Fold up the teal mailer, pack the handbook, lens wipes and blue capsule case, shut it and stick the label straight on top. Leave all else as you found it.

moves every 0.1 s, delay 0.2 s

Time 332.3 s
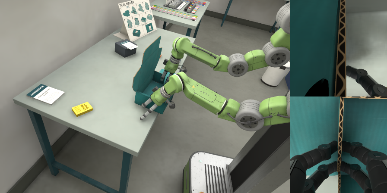C541 R554671488484599507462500408000t519494645i518506645m482506644r482494645e637617466 L526675435457586527451503413126t518600631i518393624m482496644r482517642e619623379

R501505499502500504500 Lm500511495
hold
hold
R500503499 L503508498499499498500
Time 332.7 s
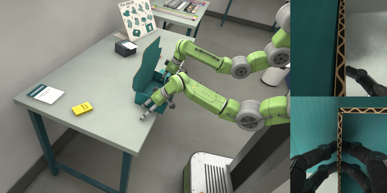C541 R554671488478597510462501408000t518494645i518506645m482506644r482494645e641620464 L526675435456586527451503413126t518601630i518393624m482496645r482516642e620623378

R500502499 L503507498499498498500
R500501499 L503507498499498498500
R501500499t500527483i499462472m500461471r500538471
hold
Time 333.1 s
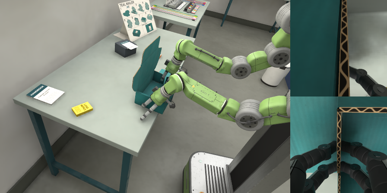C541 R553671488479597510462501408000t519494645i518506645m482506644r482494645e641620464 L526675435457586526453503412126t518601630i518393624m482496645r482516642e619623379

hold
R501500499
R501499499
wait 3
L503509498499500500500
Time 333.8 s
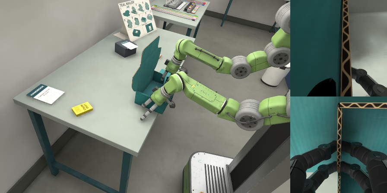C541 R554670488479597510462501408000t519494645i518506645m482506645r482494645e641619464 L526675435457586526453503412126t518601630i518393624m482496645r482516642e620623379

L502511498500500501500
L502514498
L502516498500499501500
L501518498500499502500
L501519498501500502500
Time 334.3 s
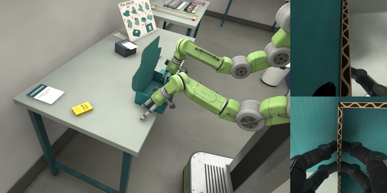C541 R554670488479597510462501408000t519494645i518506645m482506645r482494645e641619464 L526675435456585527453503412126t518601630i518393624m482496645r482516642e620623378

L501520498
L501521498
R498500500
L501522498
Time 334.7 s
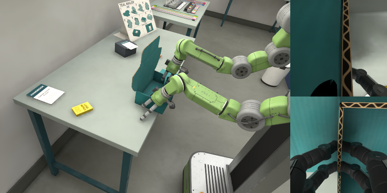C541 R554670488479597510462501408000t519494645i518506645m482506645r482494645e641619464 L526675435455585527453503412126t518601630i518393624m482495645r482515642e620623379

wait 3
Rt500514493i500479489m500478488r500522488
Rt499500500i500499500m500499500r500501500
Rt500499500i500501500m500501500r500499500
Rt500499499i500501499r500499499
Rt500499499i500501499m500501499r500499499
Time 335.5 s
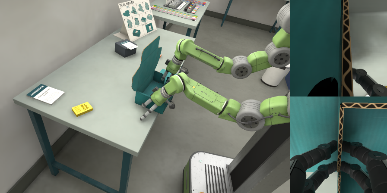C541 R554670488479597510462501408000t519493646i518507646m482507645r482493646e641619464 L526675435455585527453503412126t518601630i518393624m482495645r482515642e619623379

Rt500498499i500502499m500502499r500499499
Rt500491500i500509500m500510500r500491500
Rt500485501i500514501m500515501r500485501
Rt500482501i500518501m500519501r500481501
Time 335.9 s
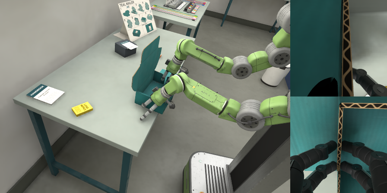C541 R554670488478597510462501408004t519490645i518510645m482510645r482490645e641619464 L526675435455585527453503412126t518601630i518393624m482495645r482515642e619623379

Rt499482501i500519501m500519501r500481501
Rt499483500i500519500m500519500r500481500
Rt500483500i500519500m500519500r500481500
Rt500487500i500514500r500486500
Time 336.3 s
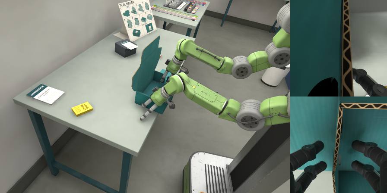C541 R554670488478597510462501408047t518468647i518531647m482532646r482469646e641619464 L526675435455585527453503412126t518601630i518393624m482495645r482515642e619623379

Rm500508500
hold
hold
hold
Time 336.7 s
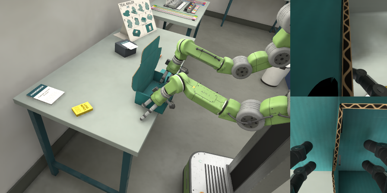C541 R554670488478597510462501408078t518452647i518547647m482548646r482453647e641619464 L526675435455585527453503412126t518601630i518393624m482495645r482515642e619623379

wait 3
R498494500
R498481500
R498470500
R498466501499499499500
R505469512496495497500
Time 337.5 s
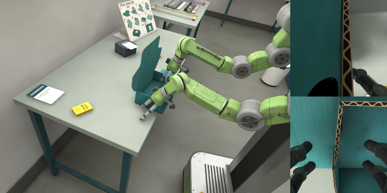C541 R554666488478597510462501408079t518452647i518547647m482548646r482453647e641619464 L526675435455585527453503412126t518601630i518393624m482495645r482515642e619623379

R519477531491488494500
R531484546487483491500
R536489553485480490500
R538493553484482490500
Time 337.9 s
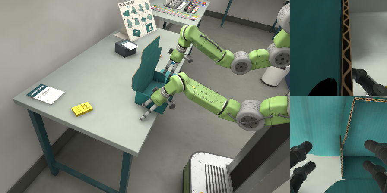C541 R558653493481598503469497405079t518452647i518547647m482548646r482453647e639614467 L526675435455585527453503412126t518601630i518393624m482495645r482515642e619623379

R539498551483487492500
R537507541483499496500e504476530 Le507507496
R533518527484514501500e517491518
R530527516485524503500
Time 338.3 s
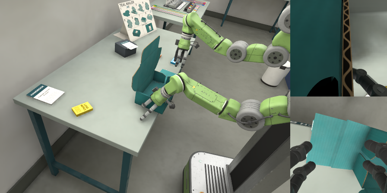C541 R575649514495597477491477403079t518452647i518547647m482548646r482453647e637604481 L526675435455585527453503412126t518601630i518393624m482495645r482515642e619623379

R529530512485528504500
R528532512485528505500
R526536512484526506500
R520546510483521508500
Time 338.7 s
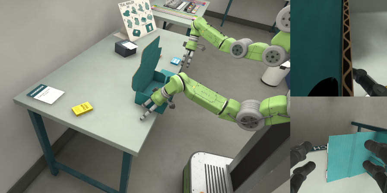C541 R589658522481589458468454417079t518452647i518547647m482548646r482453647e645604487 L526675435455585527453503412126t518601630i518393624m482495645r482515642e619623379

R512558507483514510500
R502559499487508510500
R491549486493504507500
R485530478497501504500
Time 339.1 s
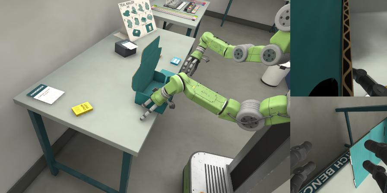C541 R598676526458573447453432444079t518452647i518547647m482548646r482453647e653612491 L526675435455585527453503412126t518601630i518393624m482495645r482515642e619623379

R485509476500500502500 L501522498
R488488478501499502500m500507501
R491472481502498501500m500515501
R489463482502493500500m500526502
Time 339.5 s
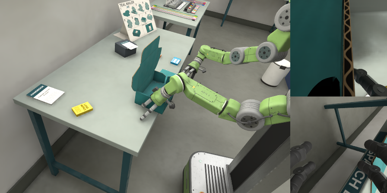C541 R594688521449564443457423452079t518452647i518547647m482535645r482453647e653617491 L526675435455585527452503412126t518601630i518393624m482496645r482516642e619623379

R484460479502486499500m500533502
R479462477502480499500m500531500
R477462481502477499500m500517498 L503523499
R472467482501479498500m500509499
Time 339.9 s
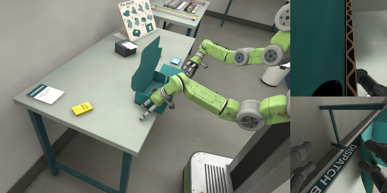C541 R592674515451564440462423449079t518452647i518547647m482547647r482453647e653614485 L525675435456585528452504412126t518601630i518393624m482496645r482516642e619623379

R466473482501483497500m500503499
R461480481501488497500m500499500
R460484479501492497500m500496500
R462488475502498497500m500495501
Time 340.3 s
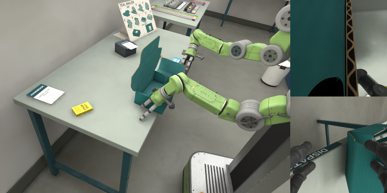C541 R582660507471566431477425438079t518452647i518547647m482560646r482453647e644605489 L525675435455585527452503412126t518601630i518393624m482496645r482516642e619623379

R464492471503504498500m500494501
R468498469506508498500m500494500
R472503471509508497500m500495500
R477505476512507495500m500496500
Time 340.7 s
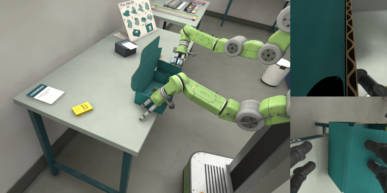C541 R567654497477569431477427435079t518452647i518547647m482554646r482453647e636602487 L525675435456585527452503412126t518601630i518393624m482496645r482516642e619623379

R483507482514504493500m500497500
R488509486516502492500
R490509489517501492500m500499501
R492509491517500492500i500501500
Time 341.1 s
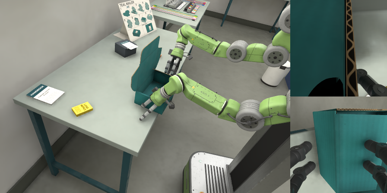C541 R558656487476580446466440427079t518452647i518547647m482548646r482452647e636605478 L525675435456585528452503412126t518601630i518393624m482496645r482516642e619623379

R493509492517500492500
R495508494513500494500
R496504497507500497500
hold
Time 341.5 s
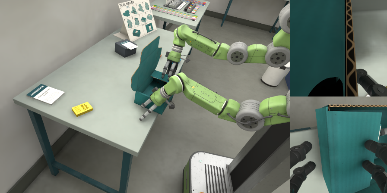C541 R555659483485593467460464416079t518452647i518548647m482547647r482452647e634605473 L525675435456585528452503412126t518601630i518393624m482496645r482516642e619623379

R498502501
Rm500501500
R498504501503500498500t500505500i500495500m500496500r500505500
R497508502509501495500
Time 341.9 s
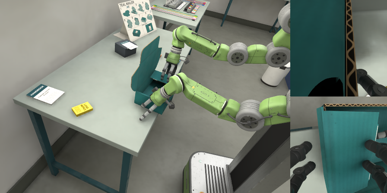C541 R555660483488595473459470414080t518452647i518548647m482547647r482452647e633605471 L525675435456585528452503412126t518601630i518393624m482496645r482516642e619623379

R496510503514501494500r500505500
R496510504516501497500t500504500i500495500m500495500r500505500
R496509506516501501500t500504500i500495500m500495500r500505500
R497509508515501505500t500504500i500499500m500501500r500505500
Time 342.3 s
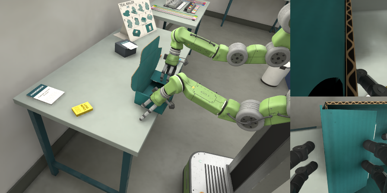C541 R555662483492598483457481411072t518456647i518545647m482545647r482457646e631605470 L525675435456585528452503412126t518601630i518393624m482496645r482516642e619623379

R497508508513501508500t500505500m500502500r500505500
R497509507511501511500t500505500r500505500
R496509505510501514500t500505500i500499500r500505500
R496511503509500515500t500505500i500499500r500505500
